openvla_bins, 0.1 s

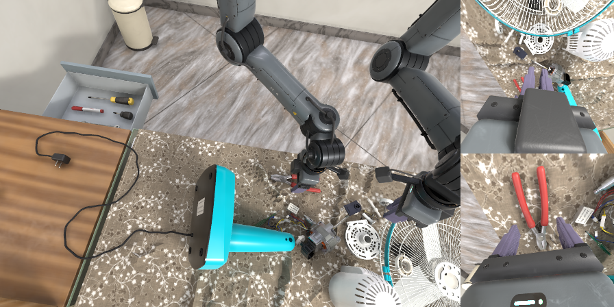R 219 81 736, -7 40 91, -14 90 -41, 75. L 383 139 520, 6 52 85, -60 70 -38, 14. Base. Camera 1476, 7 -41 -91

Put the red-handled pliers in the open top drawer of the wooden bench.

127 130 132 128 128 128 204 128 128 128 128 128 128 38 128 128 128
